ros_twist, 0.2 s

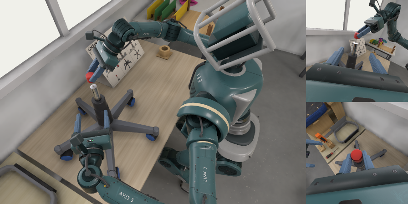R 486 249 442, 41 58 -70, 82 -57 1, 33. L 381 384 419, 62 -79 -3, -79 -62 0, 78. Base. Camera 39 607 955, 28 -54 -79, -89 -46 0

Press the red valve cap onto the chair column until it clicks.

right_twist: {linear: {x: -0.003, y: 0.027, z: -0.038}, angular: {x: 0.01, y: 0.02, z: 0.02}}
right_gripper: {position: 0.000}
left_twist: {linear: {x: 0.000, y: 0.000, z: 0.000}, angular: {x: 0.00, y: 0.00, z: 0.00}}
left_gripper: {position: 0.078}
cmd_vel: {linear: {x: 0.000, y: 0.000}, angular: {z: 0.00}}
